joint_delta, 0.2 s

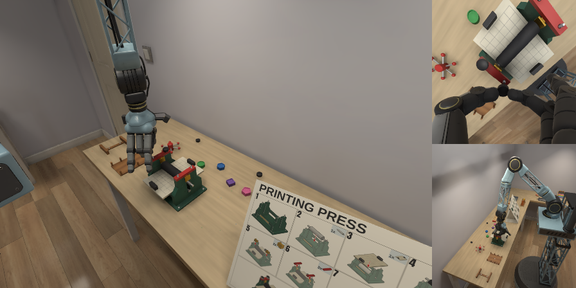R joints -1 46 11 128 -51 10 -152, 531 92 162, 0 0 -100, -85 -53 0, 15, tips 0 -22 158, 30 95 176, 0 17 160, -30 106 172. Torso joints 750. Base. Camera 148 -519 640, 66 50 -56, 58 -81 -3

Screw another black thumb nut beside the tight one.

R500505496497497496500485t500506497i500500500m500490495r500502498
